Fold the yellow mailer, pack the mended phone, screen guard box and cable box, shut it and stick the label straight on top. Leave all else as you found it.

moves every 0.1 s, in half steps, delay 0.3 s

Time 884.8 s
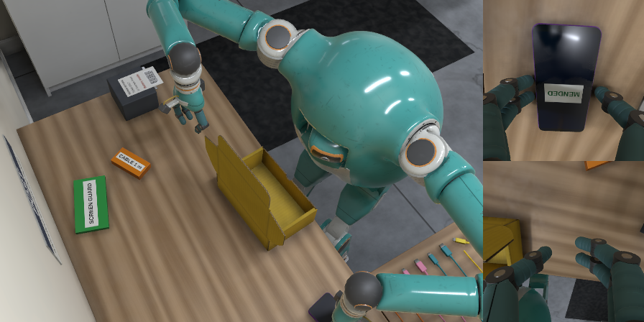C557 R472760448500600500432500573029t500476646i512523647m488523647e453713519 L565795330500600500426500433077t500549645i512455646m488455646e636719328

Lt500501500i500499500m500505500
Lt500497500i500503500m500503500
Lt500490499i500509499m500507499
Lt500482499i500514499m500512499
Lt500482498m500513499
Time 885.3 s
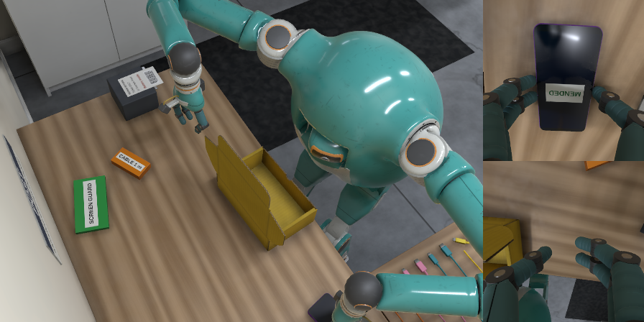C557 R472760448500600500432500573029t500476646i512523647m488523647e453713519 L565795330500600500426500433071t500546645i512458646m488459647e636719328

Lt500482497i500515498m500515498
hold
Lt500482498
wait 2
R480504489500492500500t500492500i500508500m500508500 L500484500
R460508476500482500500t500483500i500516500m500516500 L500464500
R437512461500472500500t500476500i500524500m500523500 L500444498
R422514451500466500500t500473500i500527500m500527500 L500430500
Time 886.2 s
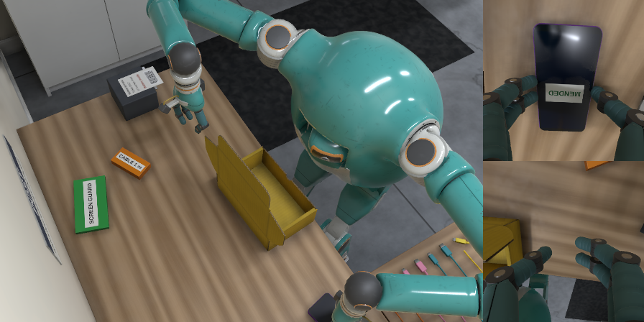C557 R472760448500600500431500573030t500476646i512523647m488523647e453713519 L565795330500600500426500433067t500544645i512460646m488460646e636719328

R415516448500464500500t500476500i500525500m500525500 L498414502
R413516447498462500500i500517499m500517499 L496404511
R411516447498460502500t500492499 L490416540
R411516447500460502500e489514441 L480436570500502500500
